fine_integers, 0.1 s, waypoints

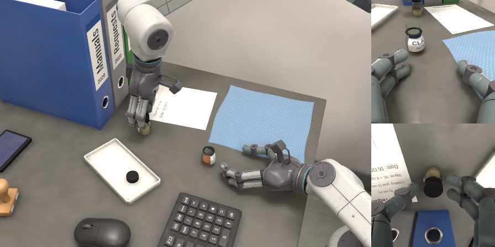R 705 -460 58, 7 -6 -100, 70 72 1, 38, tips 0 -28 146, 12 27 147, -12 27 147. L 554 -272 22, 41 -84 -34, -90 -44 0, 68, tips 0 43 146, 12 -42 147, -12 -42 147. Camera 936 246 740, -31 -65 -69, -91 42 2
70468,-45998,5808,11462,28245,-472,3813,0,-2840,14570,1151,2671,14652,-1152,2693,14667,55356,-27208,2250,18416,-11534,12898,6771,0,4300,14565,1151,-4166,14661,-1151,-4197,14680

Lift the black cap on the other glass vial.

70523,-45973,5788,11404,28292,-487,3359,0,-2440,14570,1152,2371,14652,-1151,2393,14667,55425,-27149,2261,18349,-11516,12857,6744,0,4277,14565,1151,-4203,14663,-1151,-4233,14681
